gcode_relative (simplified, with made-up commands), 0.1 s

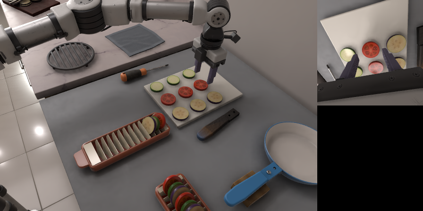R 796 -395 66, 0 0 -100, -37 -93 0, 59. Base. Camera 186 -634 593, 55 38 -74, 60 -80 3

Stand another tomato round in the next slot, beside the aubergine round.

G91 G1 X0.0 Y0.0 Z-9.4
